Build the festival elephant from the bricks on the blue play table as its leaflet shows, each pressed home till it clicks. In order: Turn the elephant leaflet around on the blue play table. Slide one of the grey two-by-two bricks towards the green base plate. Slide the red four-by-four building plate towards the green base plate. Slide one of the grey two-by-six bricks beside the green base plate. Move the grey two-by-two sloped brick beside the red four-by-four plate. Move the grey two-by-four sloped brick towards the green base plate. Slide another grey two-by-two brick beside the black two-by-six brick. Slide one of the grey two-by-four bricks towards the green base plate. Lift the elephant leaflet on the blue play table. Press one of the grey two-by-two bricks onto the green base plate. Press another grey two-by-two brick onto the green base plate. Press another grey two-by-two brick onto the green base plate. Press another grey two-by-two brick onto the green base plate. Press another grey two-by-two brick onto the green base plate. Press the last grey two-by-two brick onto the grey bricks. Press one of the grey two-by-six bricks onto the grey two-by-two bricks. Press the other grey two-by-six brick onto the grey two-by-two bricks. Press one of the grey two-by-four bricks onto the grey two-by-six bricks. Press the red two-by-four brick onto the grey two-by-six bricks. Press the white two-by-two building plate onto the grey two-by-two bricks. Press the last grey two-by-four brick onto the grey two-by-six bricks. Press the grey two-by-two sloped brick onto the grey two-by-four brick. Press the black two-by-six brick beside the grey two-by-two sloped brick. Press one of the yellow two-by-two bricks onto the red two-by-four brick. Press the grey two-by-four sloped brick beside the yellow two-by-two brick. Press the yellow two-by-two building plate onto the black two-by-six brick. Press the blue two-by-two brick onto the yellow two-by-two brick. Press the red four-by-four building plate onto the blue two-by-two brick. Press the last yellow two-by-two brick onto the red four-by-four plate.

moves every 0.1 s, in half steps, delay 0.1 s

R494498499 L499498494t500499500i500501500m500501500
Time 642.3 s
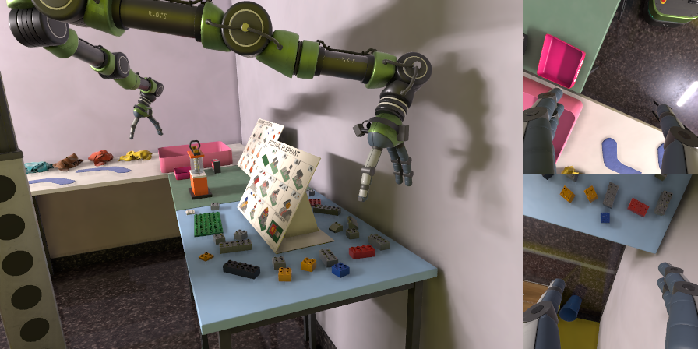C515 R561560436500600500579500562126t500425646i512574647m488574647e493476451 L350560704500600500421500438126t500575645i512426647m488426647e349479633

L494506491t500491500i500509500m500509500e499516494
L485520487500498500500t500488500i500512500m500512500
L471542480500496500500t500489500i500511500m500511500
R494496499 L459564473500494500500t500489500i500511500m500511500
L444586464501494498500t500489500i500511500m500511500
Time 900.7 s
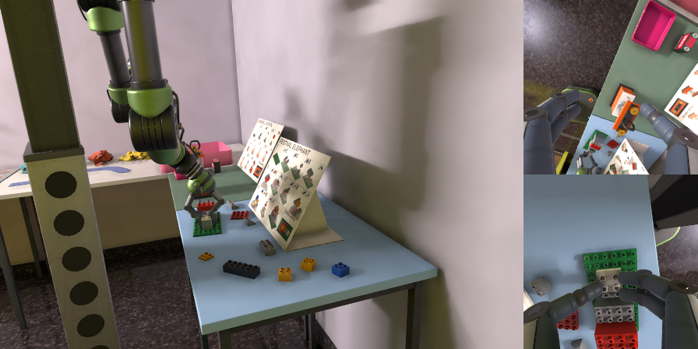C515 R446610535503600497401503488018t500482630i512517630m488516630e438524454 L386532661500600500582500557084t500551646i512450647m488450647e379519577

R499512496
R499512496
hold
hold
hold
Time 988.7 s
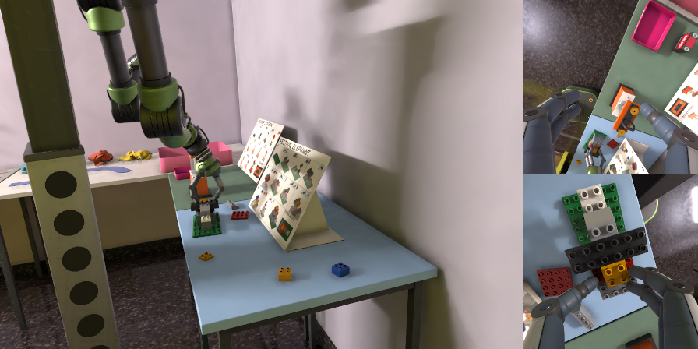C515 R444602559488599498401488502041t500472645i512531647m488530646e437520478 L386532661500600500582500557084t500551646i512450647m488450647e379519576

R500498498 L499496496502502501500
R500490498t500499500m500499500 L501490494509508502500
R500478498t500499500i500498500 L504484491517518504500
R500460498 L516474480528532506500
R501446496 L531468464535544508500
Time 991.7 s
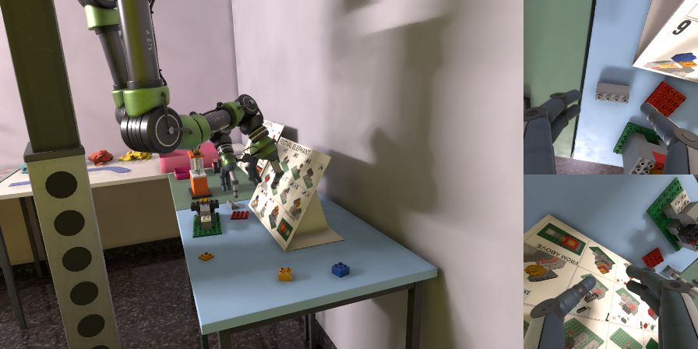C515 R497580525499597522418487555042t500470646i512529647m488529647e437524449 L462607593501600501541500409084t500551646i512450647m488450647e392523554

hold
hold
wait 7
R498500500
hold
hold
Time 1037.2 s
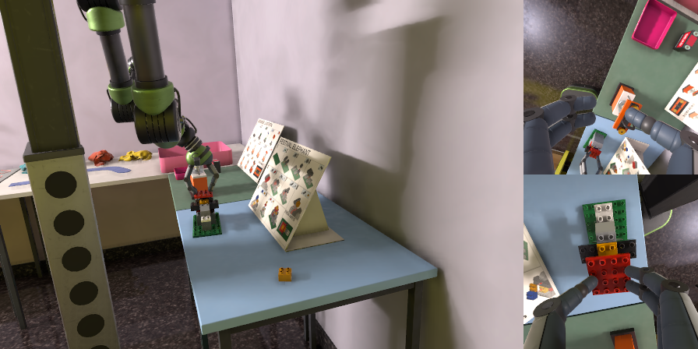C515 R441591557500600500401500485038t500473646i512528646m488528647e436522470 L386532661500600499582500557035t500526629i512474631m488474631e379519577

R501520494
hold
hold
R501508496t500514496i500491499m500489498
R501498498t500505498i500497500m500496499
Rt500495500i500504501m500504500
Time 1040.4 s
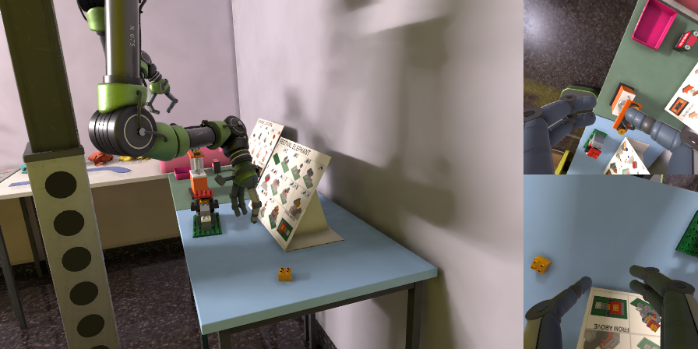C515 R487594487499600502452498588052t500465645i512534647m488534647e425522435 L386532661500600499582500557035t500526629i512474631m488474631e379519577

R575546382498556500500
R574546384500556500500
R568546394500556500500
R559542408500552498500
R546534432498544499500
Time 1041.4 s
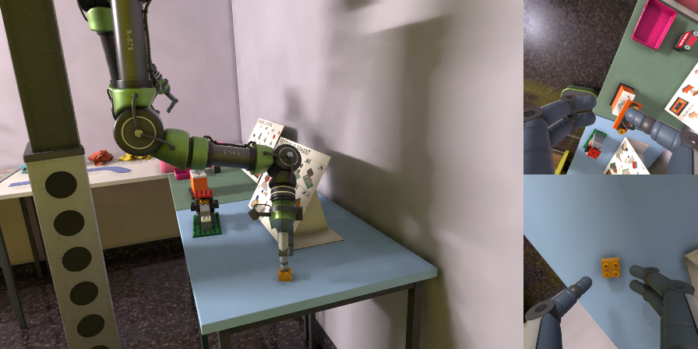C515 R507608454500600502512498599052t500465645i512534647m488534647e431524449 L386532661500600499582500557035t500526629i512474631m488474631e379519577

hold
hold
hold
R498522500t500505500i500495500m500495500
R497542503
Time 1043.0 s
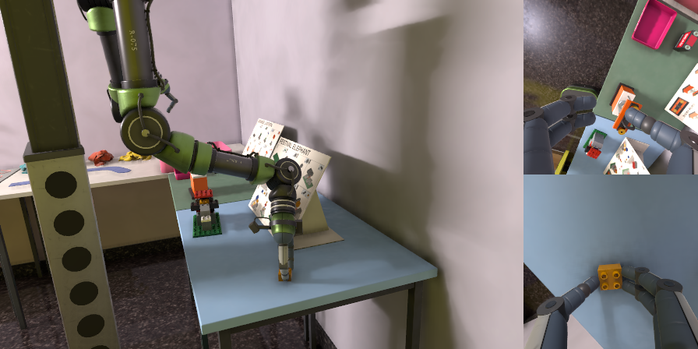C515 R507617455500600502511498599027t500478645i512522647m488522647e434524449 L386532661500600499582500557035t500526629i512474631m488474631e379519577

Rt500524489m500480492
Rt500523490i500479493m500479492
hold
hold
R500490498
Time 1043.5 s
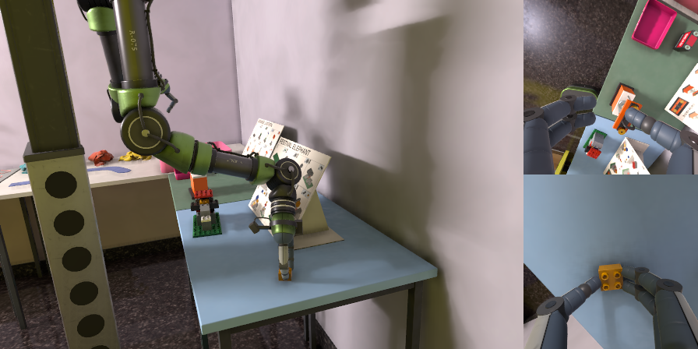C515 R507617455500600502511498599025t500479644i512522647m488522647e434524449 L386532661500600499582500557035t500526629i512474631m488474631e379519577

R500478498
R500460498
R496448499500498502500
R489438513500484500500
R477432532500466500500
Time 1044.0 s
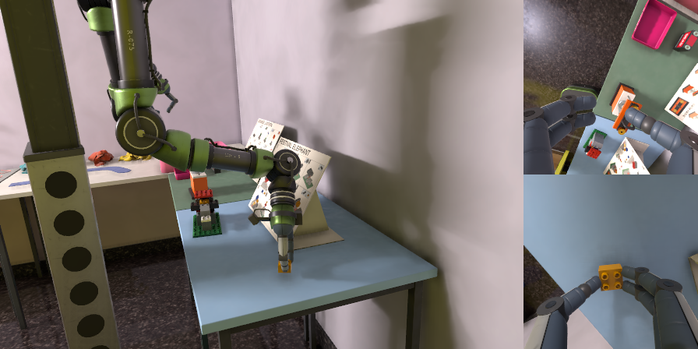C515 R507609456500600502509498600025t500479644i512522647m488522647e430524448 L386532661500600499582500557035t500526629i512474631m488474631e379519577

R459424561498448500500
R445420583499438502500
R435426599500436502500
R429434609500438502500
R424446614502440501500
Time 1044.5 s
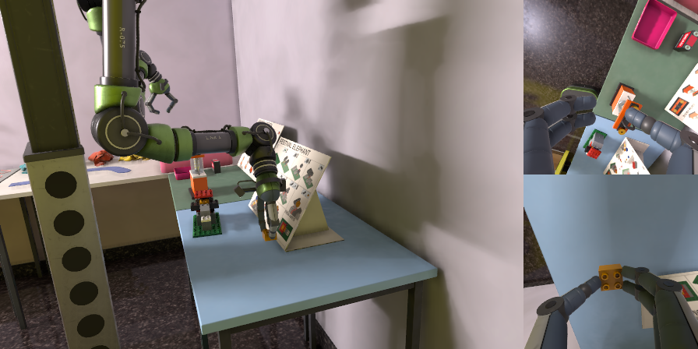C515 R497594471499600501472499596025t500479644i512522647m488522647e423522441 L386532661500600499582500557035t500526629i512474631m488474631e379519577

R423452617500442502500
R421460619503444503500
R421464625503446503500
R417470628503446503500
R414474631503446503500
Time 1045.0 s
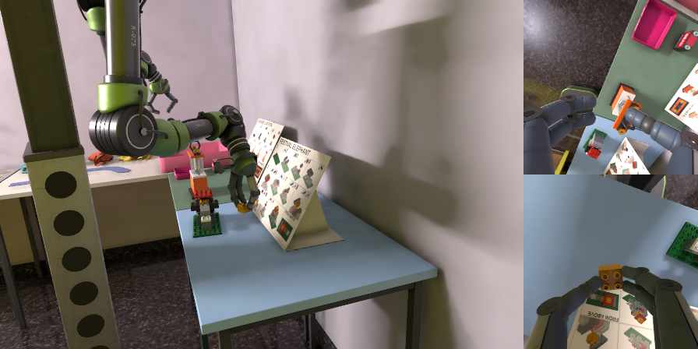C515 R479584499498600500432499573025t500479644i512522647m488522647e431522434 L386532661500600499582500557035t500526629i512474631m488474631e379519577

R412478634501444504500
R411482636501444504500
R411488638503442503500
R411492638503440503500
R411498638503436505500t500522491i500479491m500478491
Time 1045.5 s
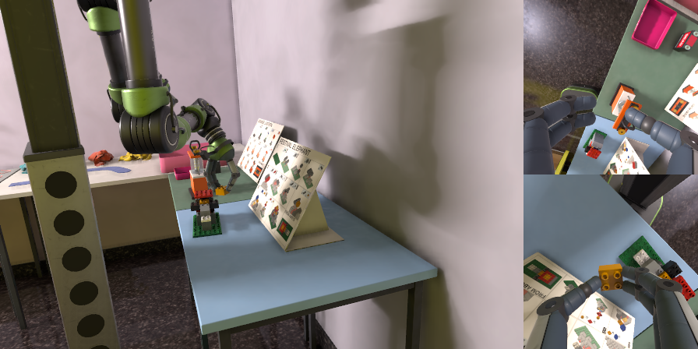C515 R460580528497600499408498538025t500479644i512522647m488522647e438524449 L386532661500600499582500557035t500526629i512474631m488474631e379519577

R413502635503434505500
R422508621503434505500
R433510602503440503500
R450512575505450503500
R465512551505460503500
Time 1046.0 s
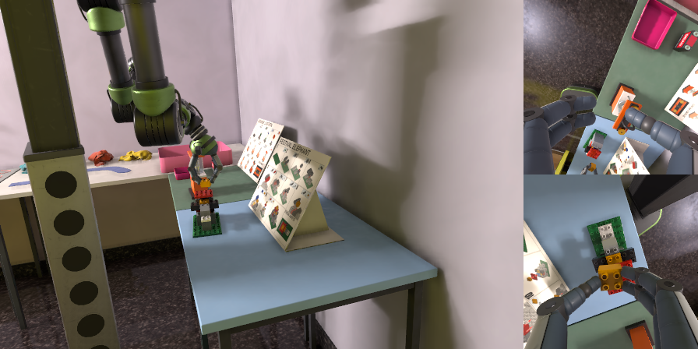C515 R445581552495600498400495497025t500479644i512522646m488521646e437523465 L386533661500600499582500557035t500526629i512474631m488474631e379519577

R480508527502476501500
hold
hold
hold
hold
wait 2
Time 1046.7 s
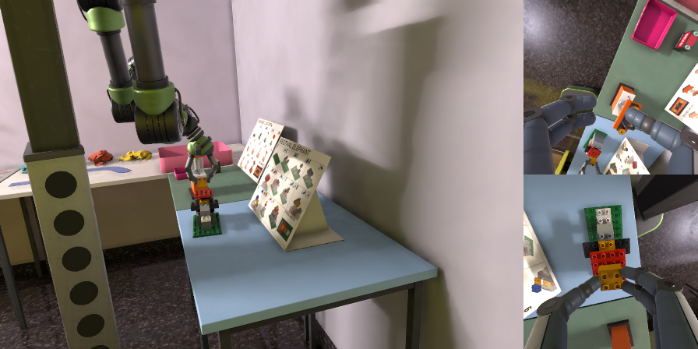C515 R442583557495600498402494483025t500479644i512521646m488521646e436522469 L386532661500600499582500557035t500526629i512474631m488474631e379519577

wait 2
R501512498504498499500
R501524498506498499500
R501532498
R499528496
R500522498
R500514498
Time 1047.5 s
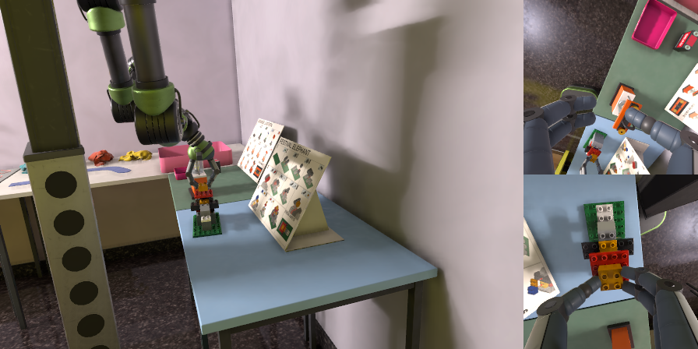C515 R442588557495600501402495482025t500479644i512521646m488521646e436522468 L386532661500600499582500557035t500526629i512474631m488474631e379519577

R500508498
hold
hold
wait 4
R499508496
R499514496
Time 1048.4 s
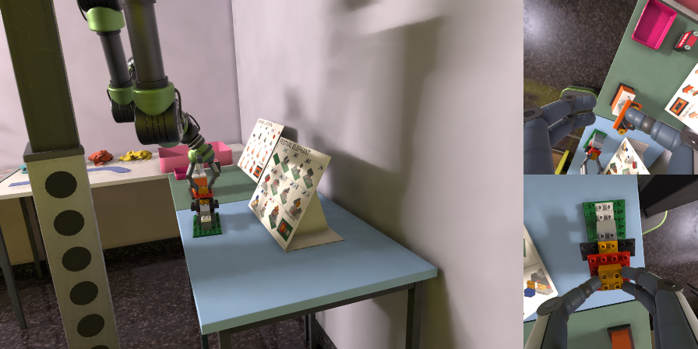C515 R442589557495600501402495482025t500479644i512521646m488521646e436522468 L386532661500600499582500557035t500526629i512474631m488474631e379519577

R499520494500500502500
R499522494
hold
R501520494t500524490i500481494m500481493
hold
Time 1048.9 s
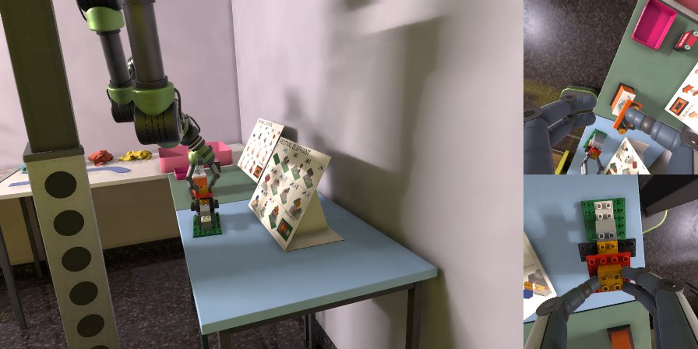C515 R442591557495600502402495482025t500479644i512521645m488521646e436522468 L386532661500600499582500557035t500526629i512474631m488474631e379519577

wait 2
R499506494498500500500t500518493i500485495m500485495
R497496497498500499500t500506499i500495499m500494499
R497494497t500499500i500501500m500501500
Rt500498500i500502500m500502500
Rt500497500i500503500m500503500
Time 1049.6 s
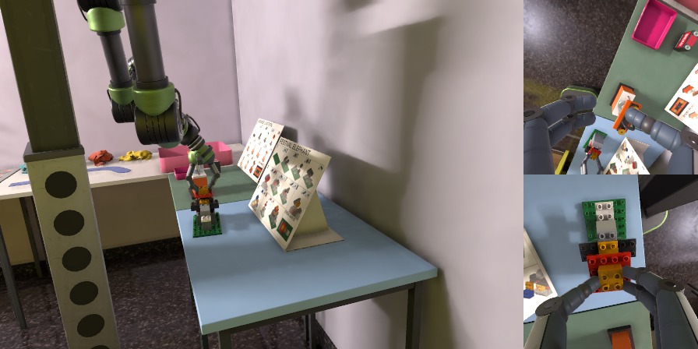C515 R442590557495600501402496482029t500477644i512523646m488523646e436522468 L386533661500600499582500557035t500526629i512474631m488474631e379519577

Rt500497500i500503500m500503500
Rt500497500i500503500m500503500
Rm500503500
Rt500498501i500502500
Rt500497501m500502500
Ri500502500
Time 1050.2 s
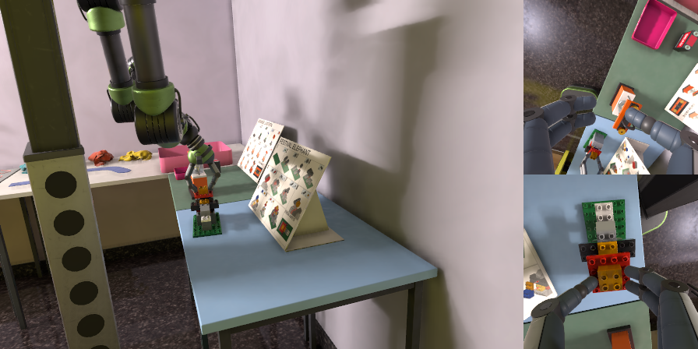C515 R442590557495600500402496482038t500472645i512528646m488528646e436522468 L386532661500600499582500557035t500526629i512474631m488474631e379519577

R500496498t500495500i500504500m500504500
R500488498t500487500i500513500m500512500
R500478498t500481500i500519500m500519500
R500462498
R499448496
R500442492
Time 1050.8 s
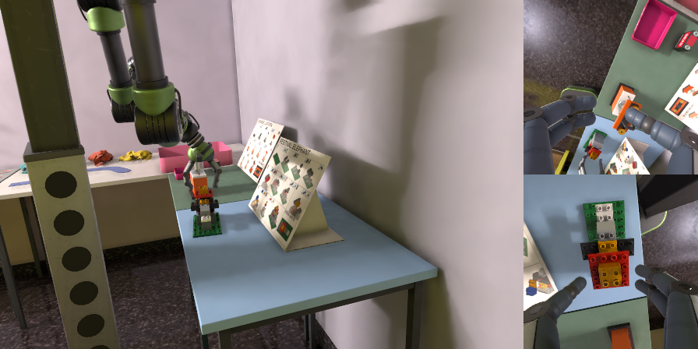C515 R442587557495600501402496482073t500455645i512544647m488544647e436522468 L386532661500600499582500557035t500526629i512474631m488474631e379519577

R499442488
R500436482
R498428472
R499424459
R498428449
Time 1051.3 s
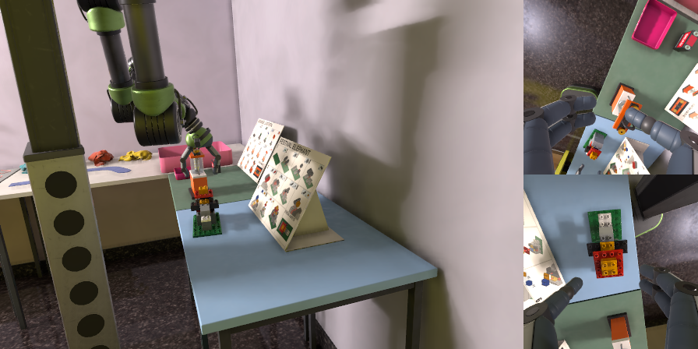C515 R442572554495600501402496482079t500452645i512548646m488548646e437523464 L386532661500600499582500557035t500526629i512474631m488474631e379519577

R498436439
R496446431
R498460429
R497474435
R500490447
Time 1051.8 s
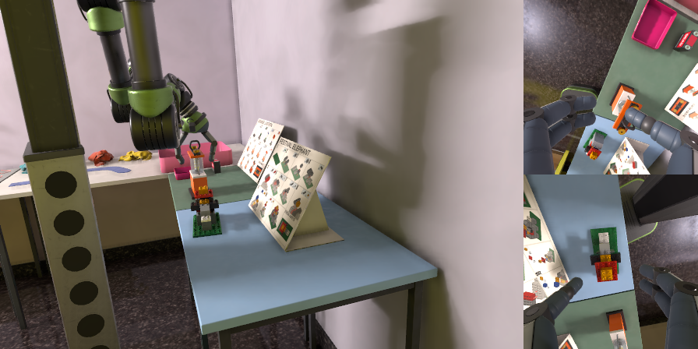C515 R441560542495600501402496482079t500452645i512548646m488548646e438524455 L386532661500600499582500557035t500526629i512474631m488474631e379519577

R499500459
R498504476
hold
hold
hold
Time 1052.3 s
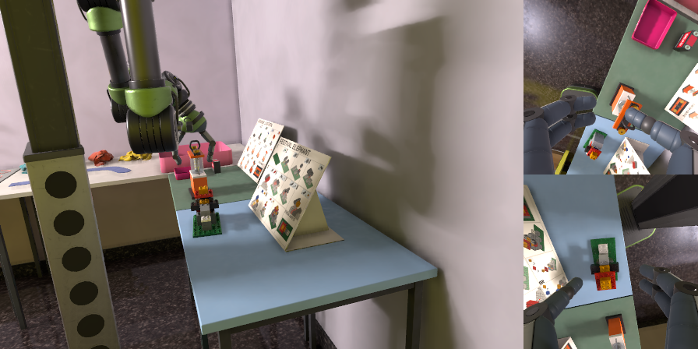C515 R441559535495600501402496482079t500452645i512548646m488548646e439524448 L386532661500600499582500557035t500526629i512474631m488474631e379519577

hold
hold
hold
hold
hold
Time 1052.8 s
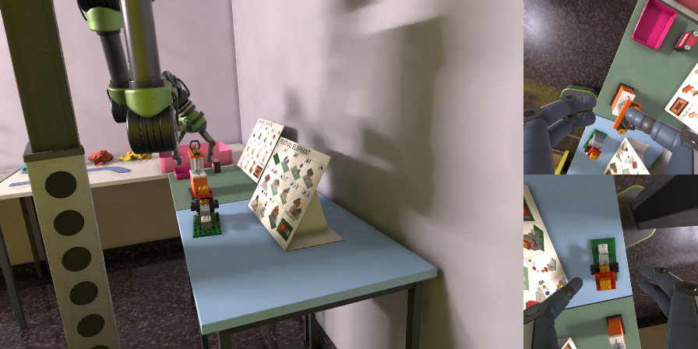C515 R441560535495600500402496482079t500452645i512548646m488548646e439524448 L386532661500600499582500557035t500526629i512474631m488474631e379519577

hold
hold
hold
hold
hold
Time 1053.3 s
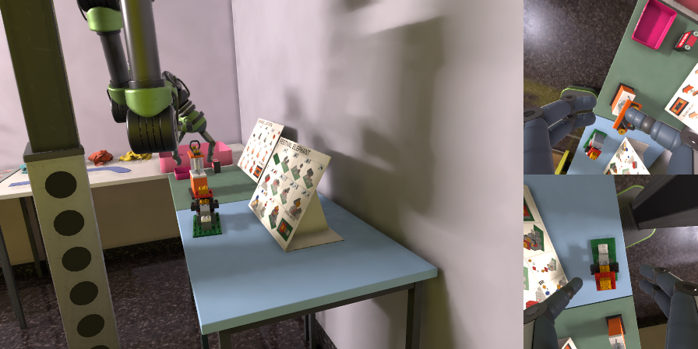C515 R441560535495600500402496482079t500452645i512548646m488548646e439524448 L386532661500600499582500557035t500526629i512474631m488474631e379519577

done
